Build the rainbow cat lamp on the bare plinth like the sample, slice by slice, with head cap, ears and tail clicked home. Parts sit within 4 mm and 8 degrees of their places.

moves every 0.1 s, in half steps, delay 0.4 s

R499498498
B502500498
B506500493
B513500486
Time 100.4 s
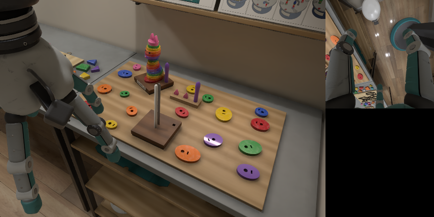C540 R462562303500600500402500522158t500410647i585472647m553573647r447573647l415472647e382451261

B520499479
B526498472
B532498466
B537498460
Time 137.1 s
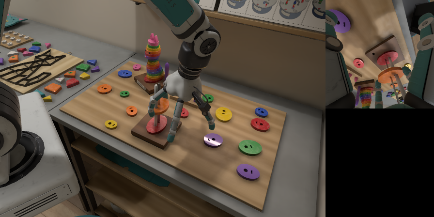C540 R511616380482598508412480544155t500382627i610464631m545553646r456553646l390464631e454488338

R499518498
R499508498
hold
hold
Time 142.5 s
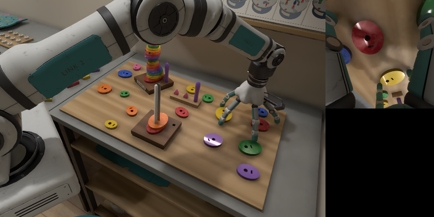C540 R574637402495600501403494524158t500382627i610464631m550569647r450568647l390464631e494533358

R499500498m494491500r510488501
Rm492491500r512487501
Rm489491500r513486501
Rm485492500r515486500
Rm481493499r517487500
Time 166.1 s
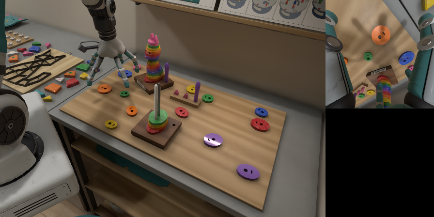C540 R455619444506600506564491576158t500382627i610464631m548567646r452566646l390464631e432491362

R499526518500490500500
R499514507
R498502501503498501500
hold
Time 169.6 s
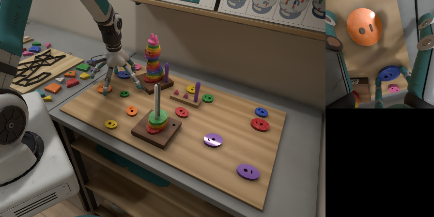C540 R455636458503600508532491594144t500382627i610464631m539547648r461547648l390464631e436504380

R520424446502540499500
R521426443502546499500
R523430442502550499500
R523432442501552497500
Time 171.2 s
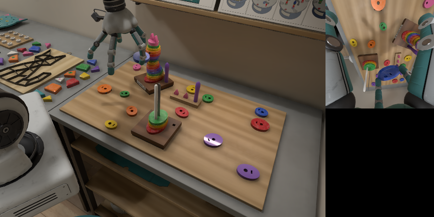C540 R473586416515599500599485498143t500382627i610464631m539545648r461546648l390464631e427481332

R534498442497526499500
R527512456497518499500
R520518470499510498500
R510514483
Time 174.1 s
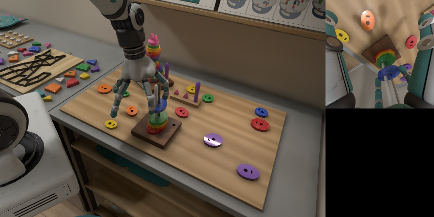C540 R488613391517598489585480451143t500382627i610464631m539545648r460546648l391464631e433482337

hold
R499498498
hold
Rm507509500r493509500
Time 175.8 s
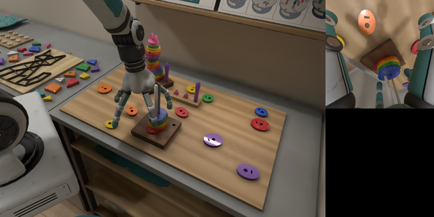C540 R488622391517598490585480451158t500382627i610464631m546563647r454563647l391464631e437484342

R490454498500498500500
R502432484500492500500
R522422469501484502500
R541422452502474504500
R556426443501464502500
R564434440501458502500
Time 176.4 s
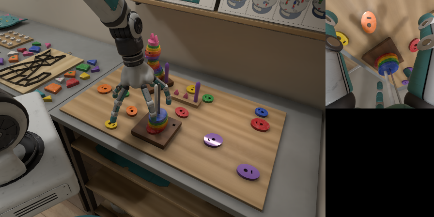C540 R487615391518598490585480452158t500382627i609464631m546563647r454563647l391464631e435483339

R567444439499456503500
R572454439499454503500
R574464440499452503500
R577476441499450503500
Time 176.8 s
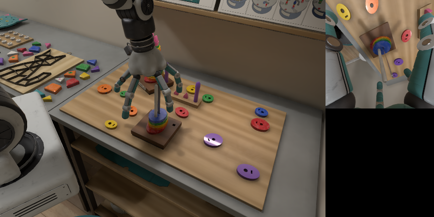C540 R496599381518598495594482472158t500382627i609464631m546563647r454563647l391464631e426480326

R576492439499448503500
R574512440496448502500
R571530442496448502500
R566546446498448501500
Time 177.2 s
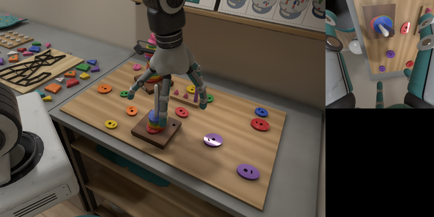C540 R512590368516599502599484506158t500382627i609464631m546563647r454563647l391464631e424480322

R561554448498448501500
R559560451496448502500
R560562453496450502500
R560566453498452501500
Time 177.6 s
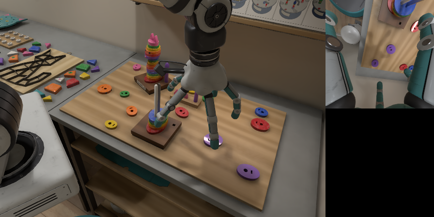C540 R528594356512599506589487543158t500382627i609464631m546563647r454563647l391464631e434481325

R559566451498454501500
R556566452498458501500
R554564458497462499500
R547560463497470499500
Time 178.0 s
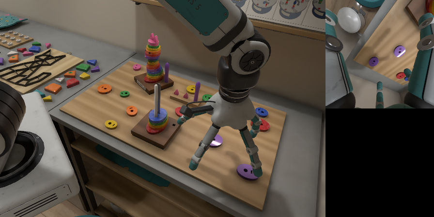C540 R541607345507599508567489574158t500382627i609464631m546563647r454563647l391464631e452486326

R539552468497478499500
R527540477499486498500
R518530486499492498500
R508516492
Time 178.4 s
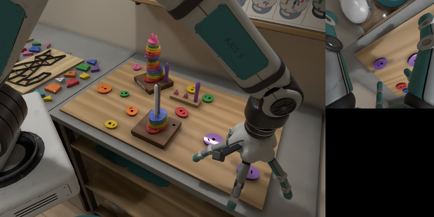C540 R553622336503600509541491591158t500382627i609464631m546563647r454563647l391464631e470495325

hold
hold
hold
hold
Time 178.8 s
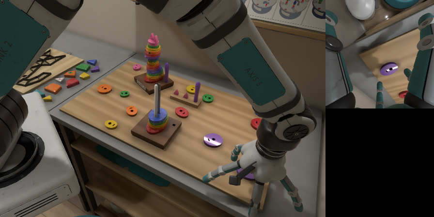C540 R559631331502600508532491594158t500382627i609464631m546563647r454563647l391464631e480502323

R496498502
hold
hold
hold
Rm498498500r501498500
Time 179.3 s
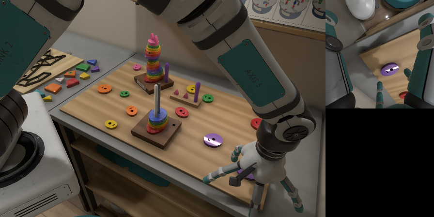C540 R559631331503600508532492594158t500382627i609464631m546563647r454563647l391464631e480502323

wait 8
R498514501500498500500
R498526501
R500524500500498500500
R500514500
R498510501
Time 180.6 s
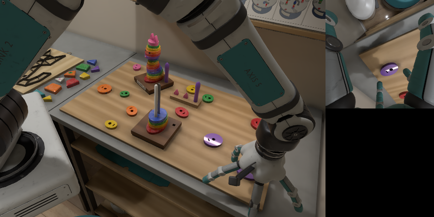C540 R559631331503600508532492594158t500382627i609464631m544561646r455561647l391464631e480502323

R498506501
hold
hold
R497498499
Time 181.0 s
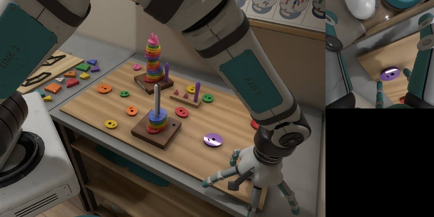C540 R559636332502600508531492595158t500382627i609464631m544561647r455561647l391464631e483504323

hold
Rm494492500r506493500
Rm490487501r510487501
Rm491487501
Rm492489500r509488500
Rm491487499r510487499
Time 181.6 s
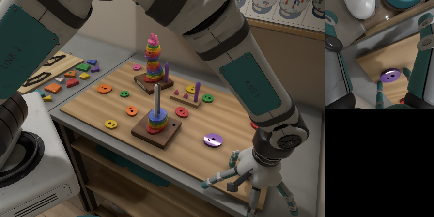C540 R559637332502600508531492595158t500382627i609464631m544561647r455561647l391464631e483505323

Rm489488499r511488499
Rm487490499r512489499
Rm484492498r515492498
Rm482494498r518494498
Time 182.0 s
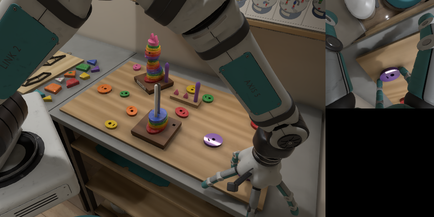C540 R559636332503600508531491595147t500382627i609464631m538550647r462551647l391464631e483505323

Rr518494498
hold
hold
R496484500500498500500
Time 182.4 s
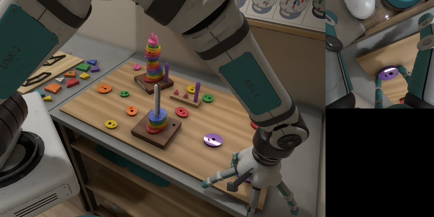C540 R559636332503600508531491595138t500382627i609464631m536543647r463543647l391464631e483505323

R491464504500494500500
R483446512500488500500
R472434521500480500500
R462426529502472499500
R452422536502464499500
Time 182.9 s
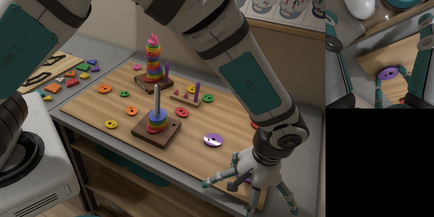C540 R559635332502600509530491595137t500382627i609464631m536543647r464542647l391464631e482504323

R449424539503460501500
R448428542503456501500
R449432543503454501500
R447434544503454501500
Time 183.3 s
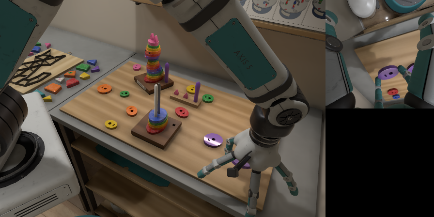C540 R554622336502600509516491598137t500382627i609464631m536543647r464541647l391464631e473496324

R447436544503454503500
R446438547503452503500
R447440549503452503500
R445442550503454503500
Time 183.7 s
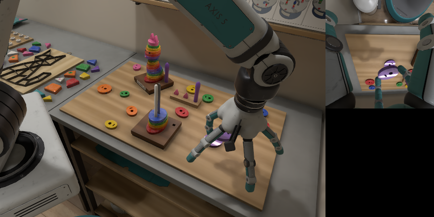C540 R542607345499599511484489598137t500382627i609464631m536543647r464541647l391464631e459488326

R443444550503454503500
R442446553503456503500
R440450554503460503500
R442456553503466503500
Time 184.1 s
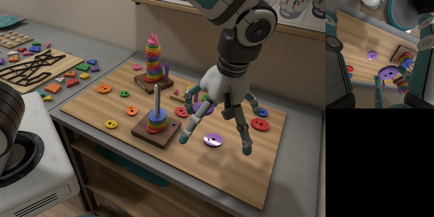C540 R531593356494599511451487586137t500382627i609464631m536543647r464541647l391464631e447484327

R447468549502472504500
R452482545502478504500
R464502533501486502500
R476516521501492502500
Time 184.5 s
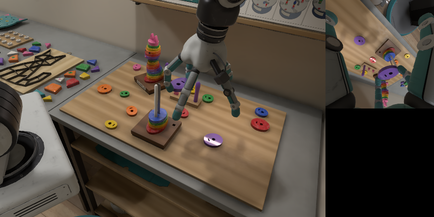C540 R518582368489599510425485565137t500382627i609464631m536543647r464541647l391464631e438482327

R489512509503496501500
R496504502
hold
hold
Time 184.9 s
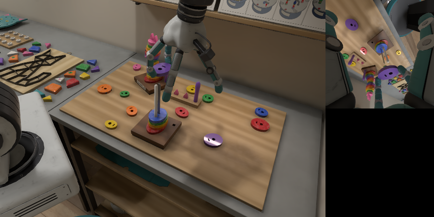C540 R508578378486599508416484551137t500382627i609464631m536543647r464541647l391464631e433481327

hold
hold
R500498496
hold
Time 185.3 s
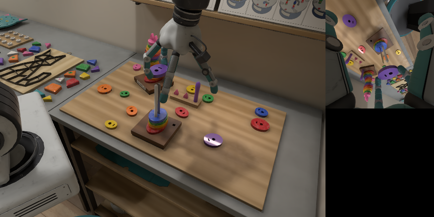C540 R507580379485599509415483550137t500382627i609464631m536543647r464541647l391464631e433481327

R500498496
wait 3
R498512501502492499500
R498524505502486499500
R499528503502490499500
R500528500
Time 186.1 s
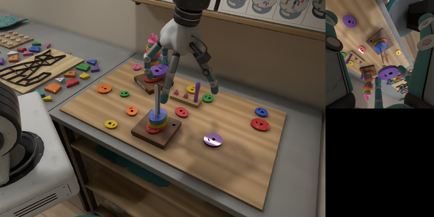C540 R507580379485599509415483550137t500382627i609464631m536543647r464541647l391464631e433481327

R498524496
R499518498
R499514498
R499514498
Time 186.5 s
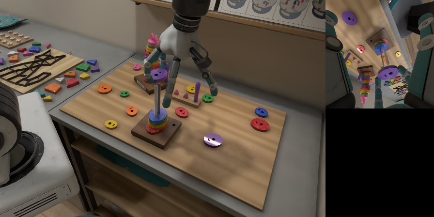C540 R507584380485599509412483544137t500382627i609464631m536543647r464541647l391464631e435481328

R498514496
R498518496
R499532498
R501548497
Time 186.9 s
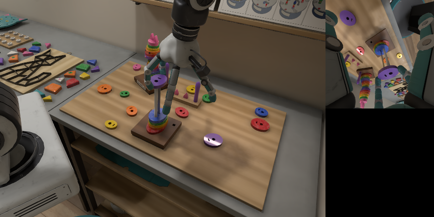C540 R507589380485599509412483544137t500382627i609464631m536543647r464541647l391464631e437482329

R499564498
R499572498
R499570498
R498560496
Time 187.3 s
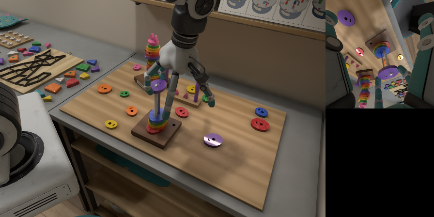C540 R507594380485599509412483544137t500382627i609464631m536543647r464541647l391464631e439482330

R498546496
R499536498
R499526498
R499516498
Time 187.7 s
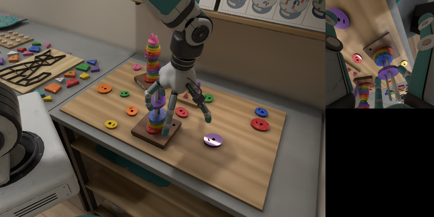C540 R507609380485598509412483544137t500382627i609464631m537543647r464541647l391464631e446485335

R499506498
hold
hold
Rm507510500r493510500
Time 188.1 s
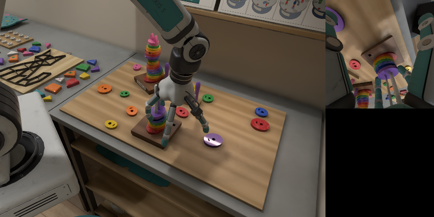C540 R507618380485598509412483544136t500382627i609464631m536543647r464541647l391464631e451487337

Rm509513499r491513499
Rm509513499r491513499
Rm509513498r491513498
Rm503508500r497509500
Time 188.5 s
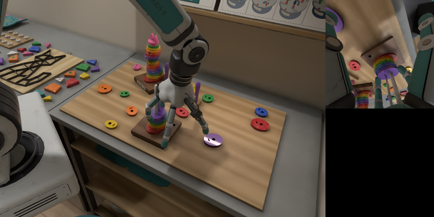C540 R507619380485599509412483544137t500382627i609464631m537543647r464541647l391464631e452487338

Rm499504500r500506500
Rm497500501r503502501
Rm497499500
hold
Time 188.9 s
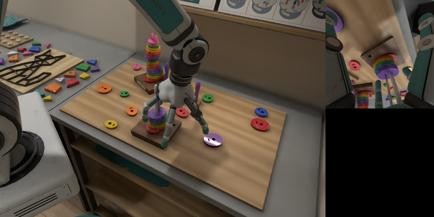C540 R507619380485599509412483544158t500382627i609464631m547558646r454556646l391464631e452487338

Rr501500500
Rm499500500
hold
R502496495
R516482491
R532468489499504498500
R556464494498508496500
